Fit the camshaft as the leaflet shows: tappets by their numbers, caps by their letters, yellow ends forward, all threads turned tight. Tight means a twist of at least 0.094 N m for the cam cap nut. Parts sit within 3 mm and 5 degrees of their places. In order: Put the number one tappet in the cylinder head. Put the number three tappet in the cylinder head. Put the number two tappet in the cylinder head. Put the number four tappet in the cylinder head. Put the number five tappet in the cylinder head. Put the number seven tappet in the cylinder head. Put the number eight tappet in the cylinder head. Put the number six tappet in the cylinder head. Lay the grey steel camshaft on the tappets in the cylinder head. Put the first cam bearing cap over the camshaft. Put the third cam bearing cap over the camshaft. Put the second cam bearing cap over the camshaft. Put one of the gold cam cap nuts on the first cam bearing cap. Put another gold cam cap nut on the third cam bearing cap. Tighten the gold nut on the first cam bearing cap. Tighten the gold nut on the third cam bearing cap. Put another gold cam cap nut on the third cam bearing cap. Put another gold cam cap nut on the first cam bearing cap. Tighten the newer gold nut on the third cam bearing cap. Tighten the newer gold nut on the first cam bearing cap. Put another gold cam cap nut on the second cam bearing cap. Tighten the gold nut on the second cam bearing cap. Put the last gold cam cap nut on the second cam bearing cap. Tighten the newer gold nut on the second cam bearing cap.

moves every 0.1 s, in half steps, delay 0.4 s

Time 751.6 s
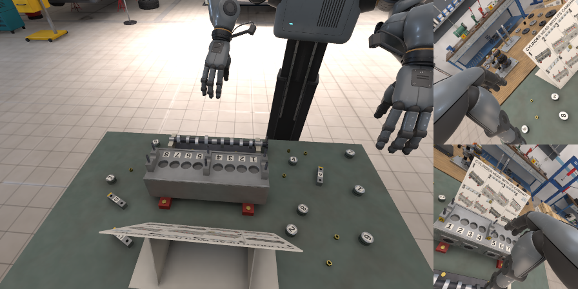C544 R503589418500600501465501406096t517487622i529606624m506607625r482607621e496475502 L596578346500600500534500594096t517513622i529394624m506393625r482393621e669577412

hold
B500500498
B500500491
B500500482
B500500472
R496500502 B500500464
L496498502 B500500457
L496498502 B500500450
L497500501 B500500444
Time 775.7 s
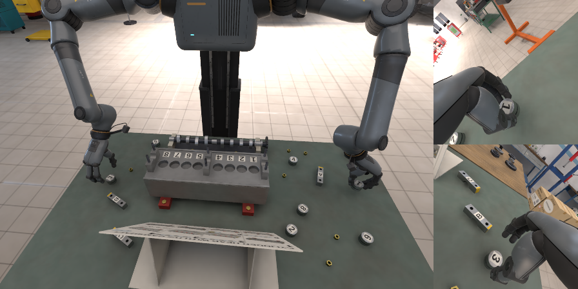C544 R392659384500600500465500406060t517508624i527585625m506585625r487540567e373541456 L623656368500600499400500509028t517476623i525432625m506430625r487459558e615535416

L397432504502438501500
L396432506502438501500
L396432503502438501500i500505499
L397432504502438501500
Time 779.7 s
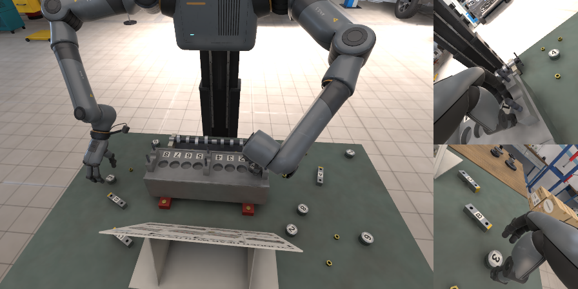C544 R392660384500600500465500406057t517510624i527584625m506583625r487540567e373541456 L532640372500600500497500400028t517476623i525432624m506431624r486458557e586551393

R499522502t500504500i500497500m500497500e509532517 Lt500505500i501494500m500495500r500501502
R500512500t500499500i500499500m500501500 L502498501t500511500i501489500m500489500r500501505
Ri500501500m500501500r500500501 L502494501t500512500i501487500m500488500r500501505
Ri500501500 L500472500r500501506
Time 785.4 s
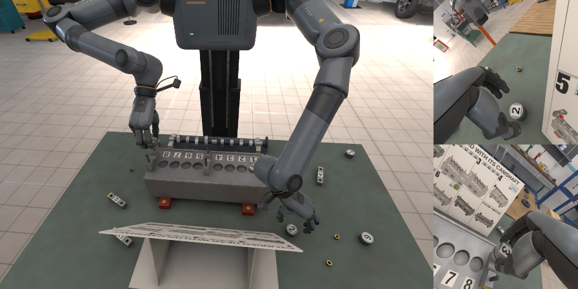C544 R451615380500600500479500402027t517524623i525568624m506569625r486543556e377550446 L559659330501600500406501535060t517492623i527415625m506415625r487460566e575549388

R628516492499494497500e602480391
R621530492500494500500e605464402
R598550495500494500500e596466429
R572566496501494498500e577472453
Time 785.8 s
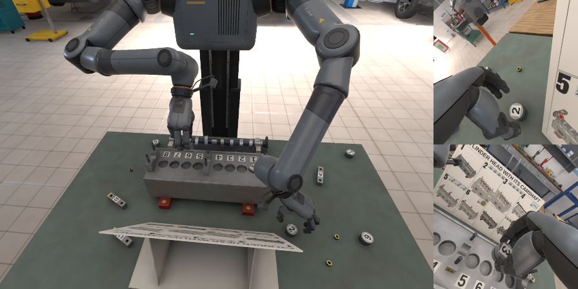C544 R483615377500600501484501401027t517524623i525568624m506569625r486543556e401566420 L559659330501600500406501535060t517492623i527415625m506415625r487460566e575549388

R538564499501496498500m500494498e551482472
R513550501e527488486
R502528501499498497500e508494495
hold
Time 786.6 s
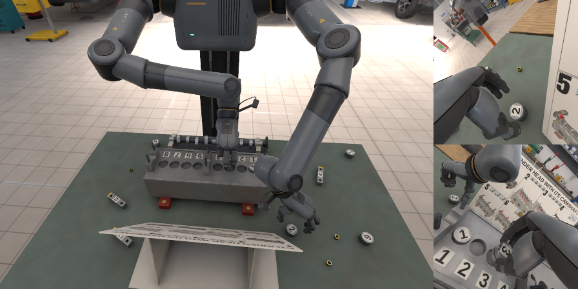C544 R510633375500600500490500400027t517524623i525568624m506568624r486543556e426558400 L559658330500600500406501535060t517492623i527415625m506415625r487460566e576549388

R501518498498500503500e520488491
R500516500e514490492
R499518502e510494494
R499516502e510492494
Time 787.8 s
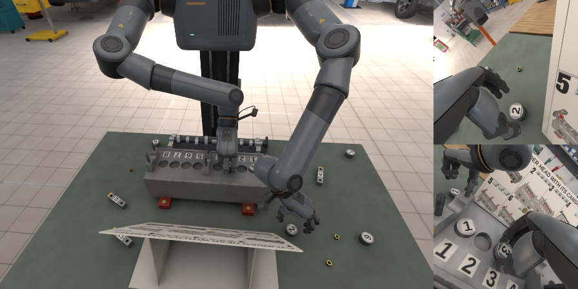C544 R510640375498600498490498400027t517524623i525568624m506568624r486543556e432555398 L559659330500600500406500535060t517492623i527415625m506415625r487460566e576549388

R500498500t500499500i500501500m500501500 L504534498t500495500i500505500m500505500
Rt500499500i500502500m500502500 L501532498t500497500i500501500m500501500
Rt501499500i500503500m500503500 L500526500499500502500t500490499i500505500m500505499r500500498
Rt500498500i500503500m500503500 L499522502t500499500i500501500m500501500r500500501
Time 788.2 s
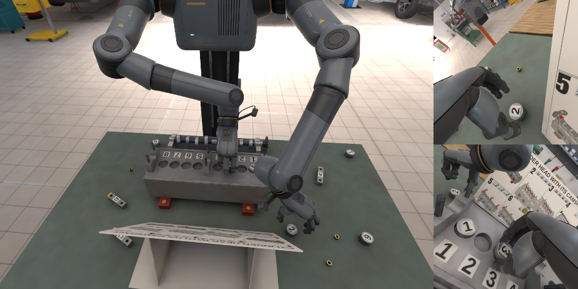C544 R510640375498600498491498400028t517524623i526569625m506568624r486543556e432555398 L559661330501600500406501535055t517489624i527417625m506417625r487460566e574552388

R500498500t500492500i501508500m500509500r500499504 Lt500494500i500505500m500505500r500500499
R500494500t500487500i501513500m500514500r500498506 Lt500503500i500499500m500499500r500500501
R499472502500502500500t500489500r500498507 L500500500t500503500m500499500
R496446502500506500500r500499505 Lr500500501
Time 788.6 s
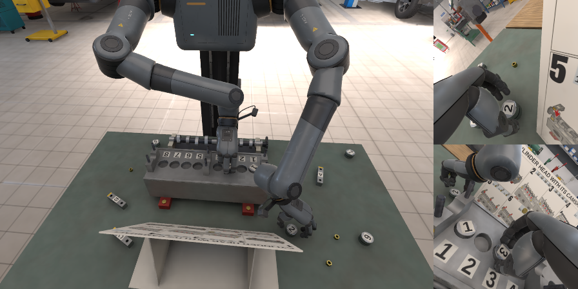C544 R510640375498600499490498400033t517522623i526571625m506571625r486543556e432555398 L559667329500600500406500535043t517482623i526422625m506422624r487460565e571556389

R488422509502512501500m500502500r500500504
R473408521502516501500
R444426539500520500500r500500502e451470504
R419456559500522500500e435484515
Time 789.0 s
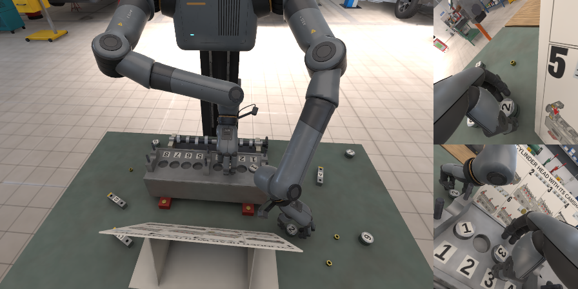C544 R510637375498600498490498401055t517511624i527583625m506583625r487541562e431553397 L559668329500600500406500535044t517483623i526422625m506423624r487460566e571557389

R406494568501522498500e439488520
R403524570502522501500e446484517
R405542567502524501500e459486515
R410550565502524501500e470488512
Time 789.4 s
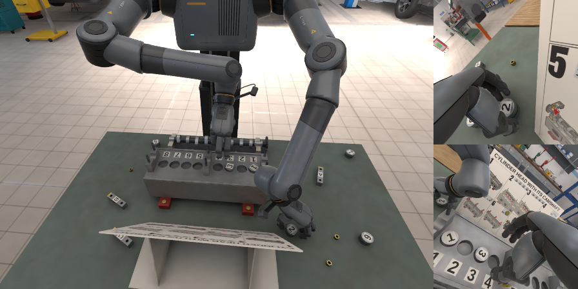C544 R504620379498600499479498402060t517509623i527585625m506585625r487540566e424545397 L559668329500600500406500535046t517485623i526422625m506422624r487460567e571557389

R412554566502522501500e477486507
R409554567502522501500e493480500
R408554564502522501500e497484498
R408552564502522501500e482504510
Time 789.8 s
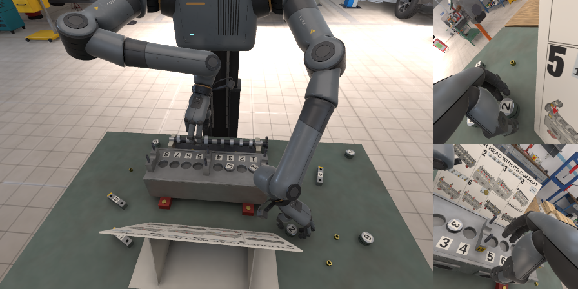C544 R483623394499600499462499407060t517509623i527585625m506585625r487540567e412542401 L559668329500600500406500535047t517485623i526422625m506422624r487460567e571557389

R411552564500522500500
R411554564500522500500
R410556565502522501500
R411554564500522500500
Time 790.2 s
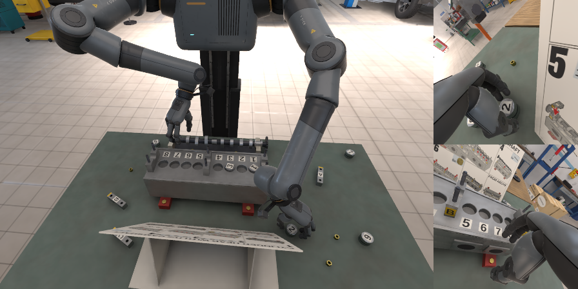C544 R464635409499600500447499415060t517509623i527585625m506585625r487540567e409539402 L559668329500600500406500535047t517485623i526422625m506422624r487460567e571557389

R422550556500520500500e480522523
R434546549500518500500e513516494
R451540536502514501500e525516485
R469532521502510501500e520516491
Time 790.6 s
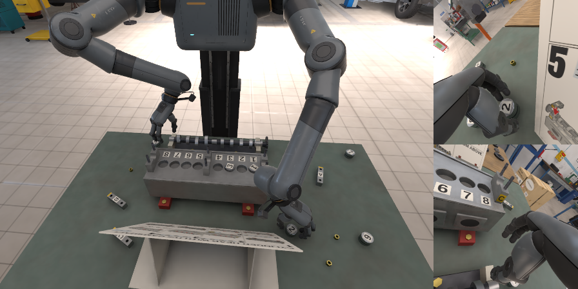C544 R441648425500600500432500426060t517509623i527585625m506585625r487540567e399546411 L559668329500600500406500535047t517485623i526422625m506422624r487460567e571557389

R484518511e509510496
Re504502498
hold
hold
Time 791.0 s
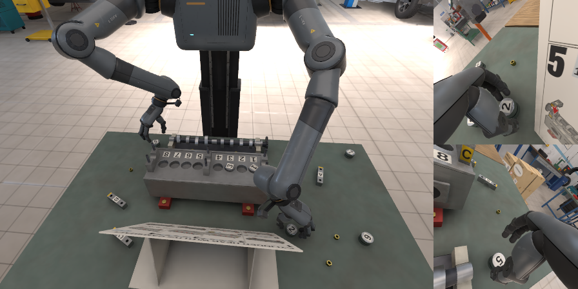C544 R428658435500600500424500435060t517509623i527585625m506585625r487540567e402550410 L559668329500600500406500535047t517485623i526422625m506422624r487460567e571557389

hold
hold
hold
R503500499
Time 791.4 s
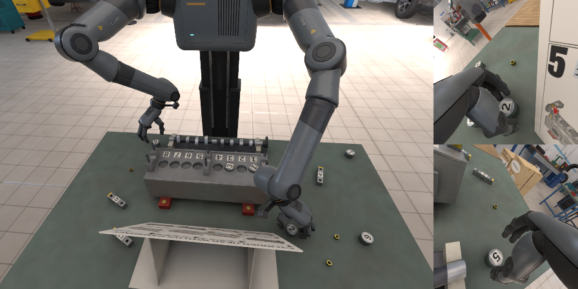C544 R427659436500600500423500436060t517509623i527585625m506585625r487540567e402550410 L559668329500600500406500535047t517485623i526422625m506422624r487460567e571557389

hold
R500500500
hold
hold
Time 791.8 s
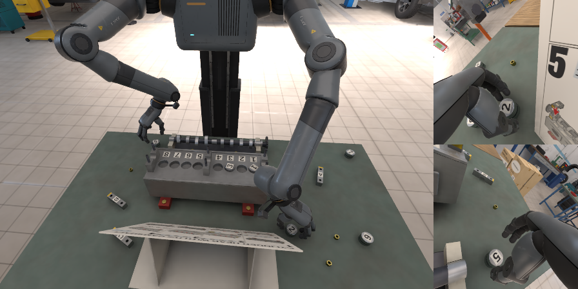C544 R427659436500600500423500436060t517509623i527585625m506585625r487540567e402550410 L559668329500600500406500535047t517485623i526422625m506422624r487460567e571557389

Lt500494500i499505500m500505500
L500498500t500489500i499511500m500510500
Lt500493500i500503500m500503500r500500499
L503500499t500500501i500501500m500501500r500500501
Lt500497500i500503500m500504500
L500502500t500496499i500503499m500503499r500499500
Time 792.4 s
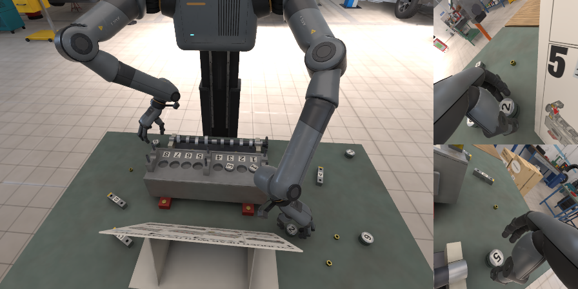C544 R427659436500600500423500436060t517509623i527585625m506585625r487540567e402550410 L559668329500600500406500535037t517480623i526427625m506427624r487460567e571557389

Lt501483496i499509498m500508498r500500497
Lt503474492i499513497m500512496
Lt502476493r500500497
Lt502478493r500500497
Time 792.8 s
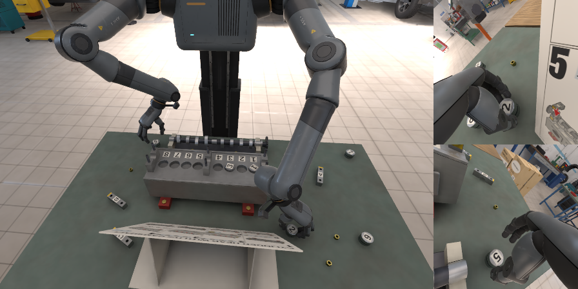C544 R427659436500600500423500436060t517509623i527585625m506585625r487540567e402550410 L560668329500600500406500535031t517477624i526430625m506430625r487460567e571557389

Lt502481495i499510498m500510497r500500497
L502494501t502483496i499508498m500508498r500500497
L501472505500504500500t502486497m500507498r500500497
L503446511500512500500t502488497i500506498m500506498
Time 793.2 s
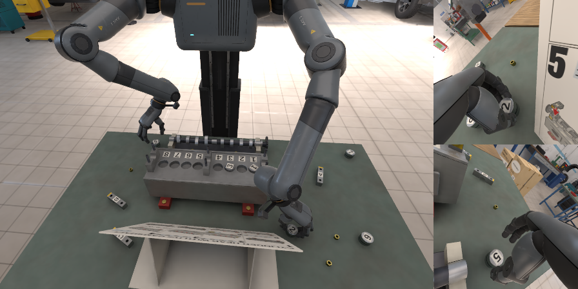C544 R427659436500600500423500436060t517509623i527585625m506585625r487540567e402550410 L559668329500600500406500535026t516474623i525432624m506431624r487460564e571557389

L506418525501526498500t501490498i500505499m500505498r500499497
L509398543501538498500t501491498i500504499
L510388554502544501500t501492498
L508388561502546501500r500499499
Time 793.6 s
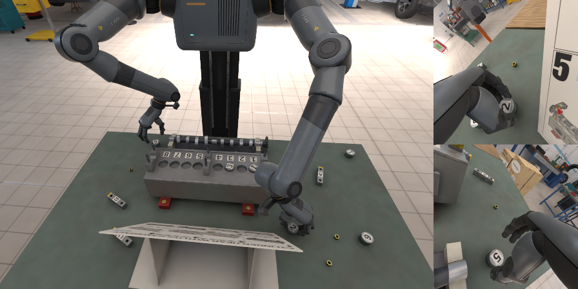C544 R427659435500600500423500436060t517509623i527585625m506585625r487540567e402550410 L559664330500600499407500538027t517475623i525432624m506431625r487460560e573554389

L497390563502546501500t501491498
L479396567503546499500t501489498i500506499r500499499
L452412569501546498500t501487497m500506498
L427430568501546498500e514452524
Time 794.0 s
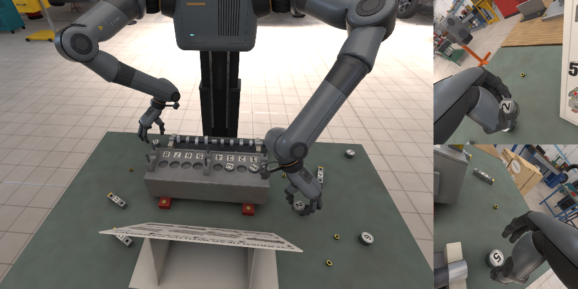C544 R427659436500600500423500436060t517509623i527585625m506585625r487540567e402550410 L562639341500600499425500566028t517475623i526431624m506431624r487458557e594528393

L406452565503546499500e491466499
L394472561502548501500t501488497e470484480
L390498556500548500500e460502462
L395522552500546500500e445522451
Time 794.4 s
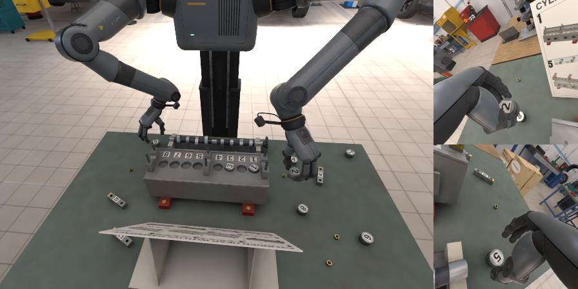C544 R428659436500600500423500436060t517509623i527585625m506585625r487540567e402550410 L552619356500600499452501588027t517475623i526431625m506431624r486457556e603513403

L415550541502542501500
L441570528502536501500t501489498
L470568515500528500500
L490552506500518500500
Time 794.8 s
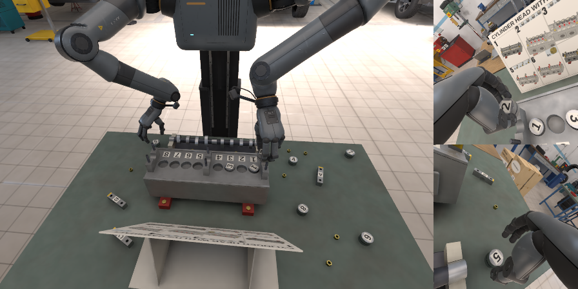C544 R427659436500600500423500436060t517509623i527585625m506585625r487540567e402550410 L532617368500600499482501598027t517475623i526431625m506431624r486457556e597511398

L499528502499510502500
L502510501t500490498m500505499
Li500505499
hold
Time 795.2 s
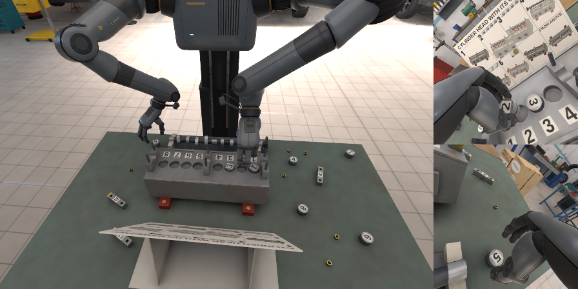C544 R427659436500600500423500436060t517509623i527585625m506585625r487540567e402550410 L520632373501600500508500600027t517475623i525431625m506431624r486457556e586522389

Lt501491498
L501500498501500503500
L501502498500500504500t501492498i500504499m500505498
L500510500
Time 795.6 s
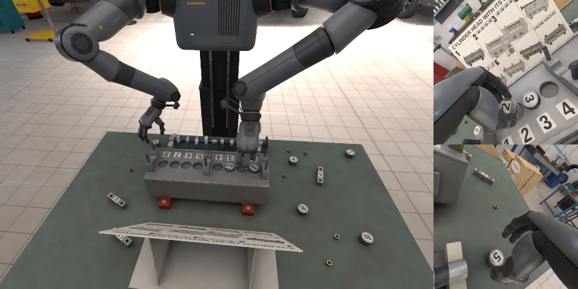C544 R427659436500600500423500436060t517509623i527585625m506585625r487540567e402550410 L520633373500600499510501599028t516475623i525431625m506431625r486457556e587523389

L500516500
L498518499t501490498i500505499
L498518499t501488498
L500518500t502487497m500506498
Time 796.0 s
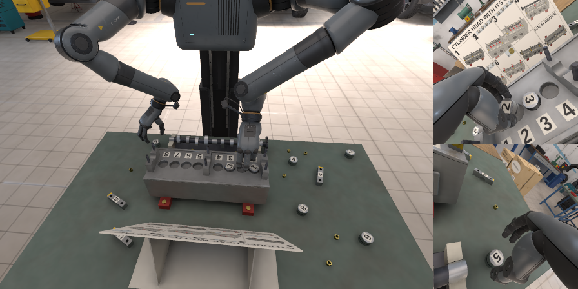C544 R427659436500600500423500436060t517509623i527585625m506585625r487540567e402550410 L520634373498600499510501599028t516476623i525431624m506431624r486457556e587523390

L502516501
Lt501489498i500506499
L499502502
Lt501490498m500505499
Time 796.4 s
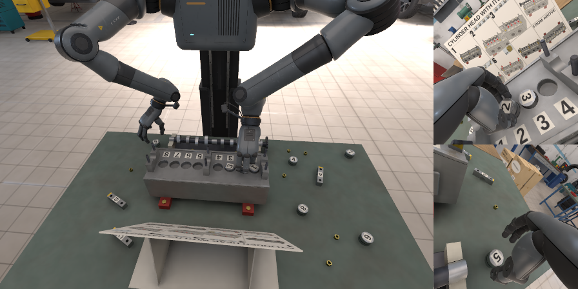C544 R427659436500600500423500436060t517509623i527585625m506585625r487540567e402550410 L520638373498600499510501600027t516475623i525431624m506431624r486457556e586526389

Li500505499
Lt501493498i500504499m500503499
L500498500t500497500i500501500m500501500
Lt500501500i500499500m500500499
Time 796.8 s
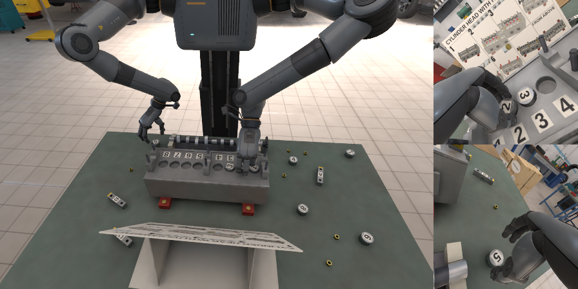C544 R427659436500600500423500436060t517509623i527585625m506585625r487540567e402550410 L520640373498600499510501599027t517475624i525432625m506431624r486457556e586528389

Lt500501500i500499500m500499500
L500498500t500502500i500498500m500498500
Lt500502500i500497500m500497500
Lt500505500i501494500m500494500r500501502
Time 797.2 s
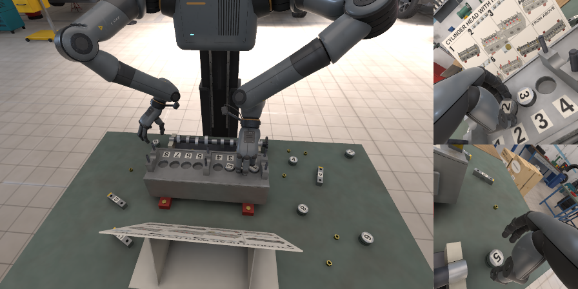C544 R427659436500600500423500436060t517509623i527585625m506585625r487540567e402550410 L520639373498600499510501600030t517477624i526431625m506430625r486457556e586528389

L502498501t500510500i501490500m500489500r500501505
L502494501t500512500i501488500m500488500r500502506
L500472500500496500500r500502506
L502446501500492500500r500501505
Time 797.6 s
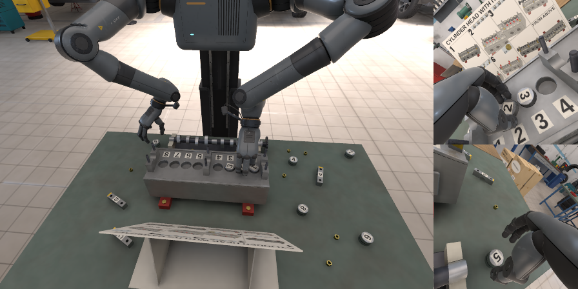C544 R427659436500600500423500436060t517509623i527585625m506585625r487540567e402550410 L520639373498600499510501600034t517479624i526428625m506428624r486457556e586528389

L514422508498480499500r500500504
L529410517500470500500
L558426535500466500500
L587458549501464498500
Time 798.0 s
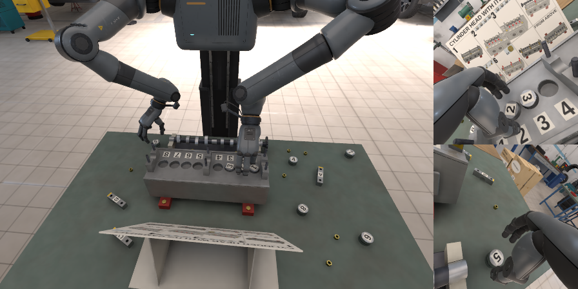C544 R427659436500600500423500436060t517509623i527585625m506585625r487540567e402550410 L520635373498600499508501600058t516490624i527416625m506416624r487460563e587526389

L601496557501462498500e553492548
L603526558501460498500
L599544556501462498500
L596554554501462498500
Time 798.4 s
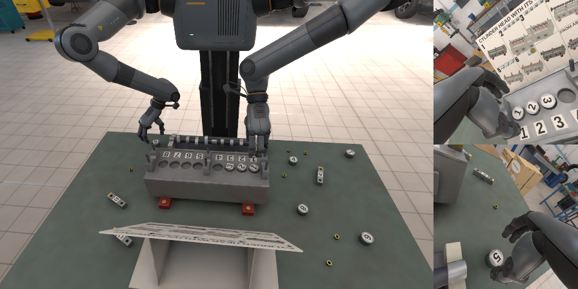C544 R427659436500600500423500436060t517509623i527585625m506585625r487540567e402550410 L532618380498600498482501598060t516491624i527415625m506415624r487460566e599515398

L592560552503462499500
L589566550501462498500
L584574547501462498500
L575582542501464498500
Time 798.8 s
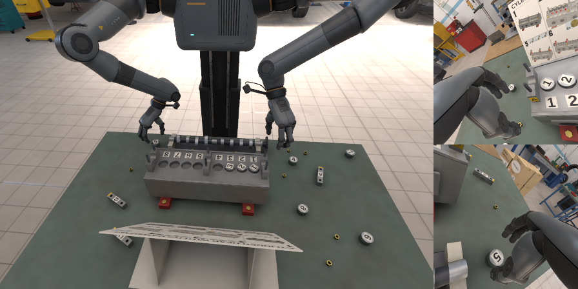C544 R427659436500600500423500436060t517509623i527585625m506585625r487540567e402550410 L552624390499600499458501591060t516491624i527415625m506415624r487460566e607517405

L558584532500468500500
L540580523500470500500
L522568513501476498500
L510550506501484498500e481542484
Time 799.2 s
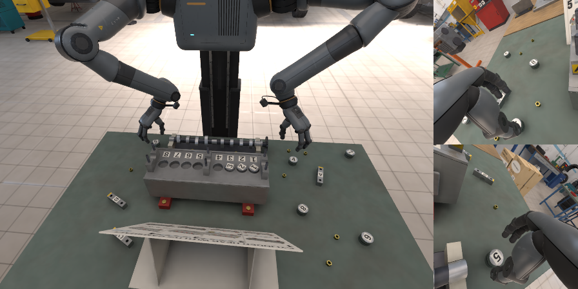C544 R427659436500600500423500436060t517509623i527585625m506585625r487540567e402550410 L571640401500600499434500575060t516491624i527415625m506415624r487460566e613525411

L503526502500492500500e487522490
hold
hold
hold
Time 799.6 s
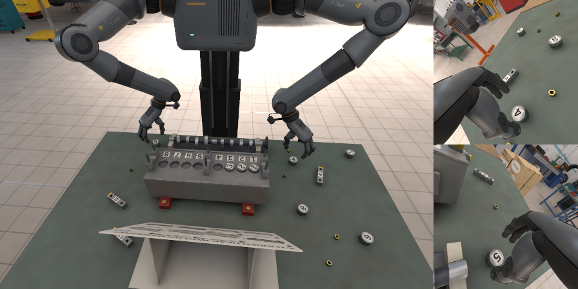C544 R427659436500600500423500436060t517509623i527585625m506585625r487540567e402550410 L579658405500600500419500559060t516491624i527415625m506415624r487460566e610540409

hold
L501514498t500497500i500502500m500503500
L502528497t500495500i500504500m500505500
L502534497i500505500m500505500
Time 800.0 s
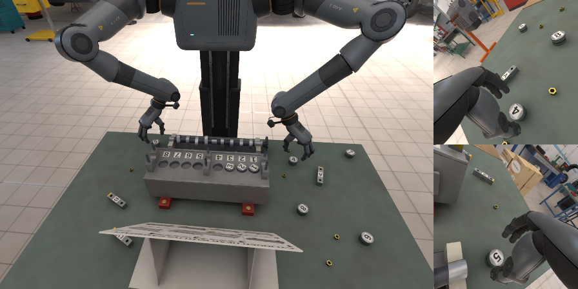C544 R427659436500600500423500436060t517509623i527585625m506585625r487540567e402550410 L579659405500600499419500558060t516491624i527415625m506415624r487460566e609541409

L501532498t500496500i500505500m500504500
L500528500t501494500m500503500
L500522500t500499500m500501500
L498512499t500496500i500503500m500503500
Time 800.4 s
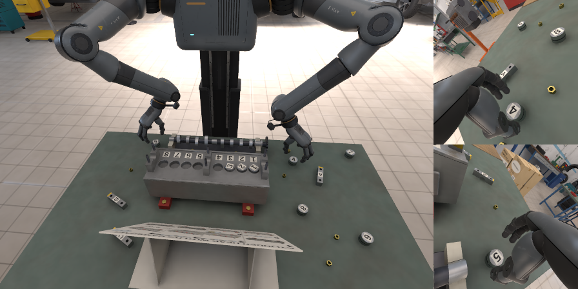C544 R427659436500600500423500436060t517509623i527585625m506585625r487540567e402550410 L580663405500600499419500558054t516488624i527418625m506418624r487460566e609543408

Lt500501500i500500499m500500501
Li500499500m500499500
Lm500499500
Lt500497500i500503501m500504500
